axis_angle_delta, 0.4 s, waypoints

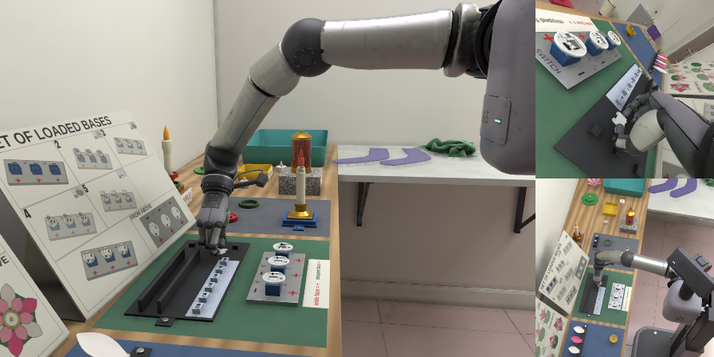R 522 -207 10, 0 0 -100, 1 100 0, 8, tips 14 25 90, 15 54 91, 5 37 56, -9 35 51. Base. Camera 304 532 353, 16 -96 -25, -99 -16 -1

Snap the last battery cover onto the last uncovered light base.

position: -1.1 0.1 2.1; gripper: 0.6; thumb: 0.0 0.2 0.0; index: 0.0 -0.2 -0.1; middle: 0.0 0.0 0.0; ring: 0.0 0.0 0.0
base: 0.0 0.0 0.0
